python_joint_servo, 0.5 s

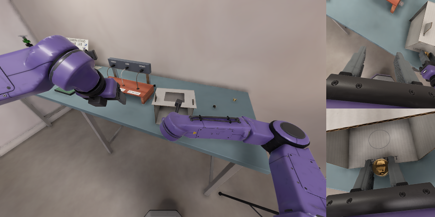R joints 90 31 94 120 7 118 51, 511 -48 46, 70 -6 -71, -9 -100 0, 32. L joints 152 53 67 121 74 98 33, 458 179 229, 56 0 -83, 0 -100 0, 60. Torso joints 617. Base. Head 0 42. Camera 134 1 480, 74 0 -67, 0 -100 0
right.servo_j([1.569, 0.537, 1.639, 2.102, 0.128, 2.056, 0.895])
right.gripper.move(0.032)
left.servo_j([2.651, 0.930, 1.164, 2.111, 1.290, 1.706, 0.584])
left.gripper.move(0.060)
torso.move(0.617)
base.move(0.000, 0.000, 0.000)
head.move(0.000, 0.732)

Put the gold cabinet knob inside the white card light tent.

right.servo_j([1.481, 0.513, 1.673, 1.903, 0.124, 1.899, 0.836])
right.gripper.move(0.022)
left.servo_j([2.652, 0.930, 1.165, 2.111, 1.291, 1.706, 0.584])
head.move(0.001, 0.730)
